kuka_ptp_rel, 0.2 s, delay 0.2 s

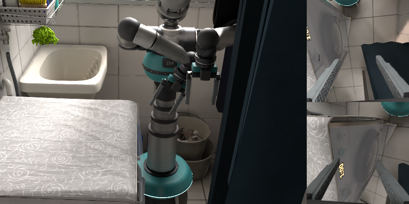R joints 118 5 -113 116 -73 90 -78, 297 -43 949, 12 -46 -88, 6 89 -46, 80. L joints 117 19 -103 66 -65 97 -134, 480 75 1086, 0 0 -100, 0 100 0, 80. Torso joints 202. Camera 1589 -159 1700, -87 5 -49, 4 100 5

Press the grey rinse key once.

R: PTP_REL {A1 -1.72, A2 -5.32, A3 -3.60, A4 3.11, A5 -5.35, A6 -1.40, A7 9.30}
L: PTP_REL {A1 -0.01, A2 -0.10, A3 0.00, A4 -0.09, A5 0.00, A6 0.02, A7 0.00}
